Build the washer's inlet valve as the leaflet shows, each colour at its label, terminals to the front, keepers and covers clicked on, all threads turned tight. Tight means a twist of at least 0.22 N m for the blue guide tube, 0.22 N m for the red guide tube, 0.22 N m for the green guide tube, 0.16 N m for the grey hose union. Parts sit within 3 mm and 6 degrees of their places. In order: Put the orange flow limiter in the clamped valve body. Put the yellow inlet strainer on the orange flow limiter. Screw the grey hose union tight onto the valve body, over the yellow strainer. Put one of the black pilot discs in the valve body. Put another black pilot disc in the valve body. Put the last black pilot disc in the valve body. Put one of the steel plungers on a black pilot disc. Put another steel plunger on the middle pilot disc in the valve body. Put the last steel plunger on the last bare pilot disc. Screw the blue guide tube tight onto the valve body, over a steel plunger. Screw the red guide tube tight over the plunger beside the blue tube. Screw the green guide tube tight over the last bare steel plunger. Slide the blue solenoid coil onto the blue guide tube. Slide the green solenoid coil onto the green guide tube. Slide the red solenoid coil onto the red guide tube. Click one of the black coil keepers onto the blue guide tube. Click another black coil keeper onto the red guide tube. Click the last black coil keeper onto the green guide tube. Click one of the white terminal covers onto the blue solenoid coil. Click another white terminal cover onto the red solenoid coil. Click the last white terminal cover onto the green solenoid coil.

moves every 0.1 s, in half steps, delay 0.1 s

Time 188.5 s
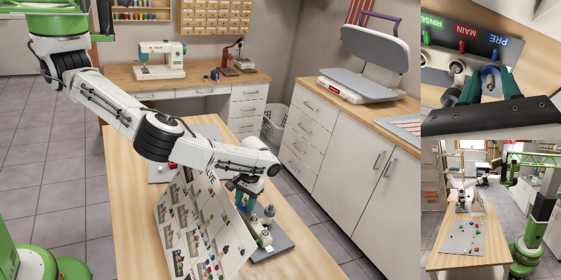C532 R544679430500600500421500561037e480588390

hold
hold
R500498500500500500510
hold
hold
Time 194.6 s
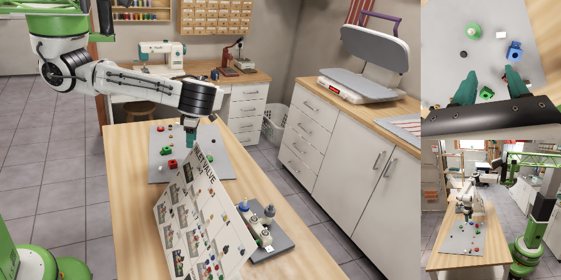C532 R491666508500600499491499400054e499579431

R439504589500454500500
R438504590500454500500
R438504590500454500500
R438504590502454499500
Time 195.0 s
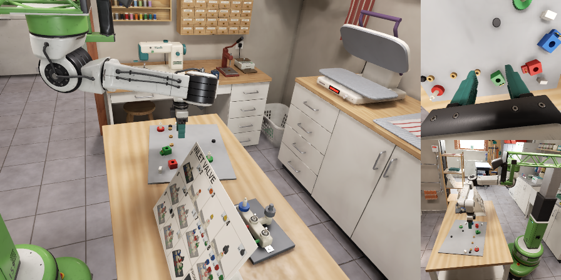C532 R478667528500600499526499403054e500581453

R438504590503454500500
R438506590501454502500
R439506589500454500500
R438508588500456500500
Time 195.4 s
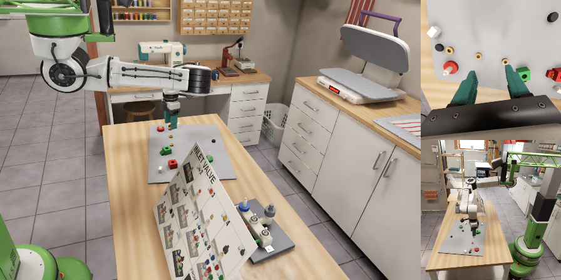C532 R464668547500600499558500418054e495584475

R443516584503458500500
R448524574503462500500
R465528548502474499500
R484526524500488500500
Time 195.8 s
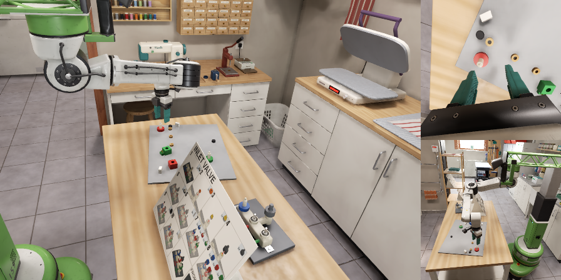C532 R453671564500600500578500438054e485587495

R497518508
hold
R502498499502500499500
R502498499
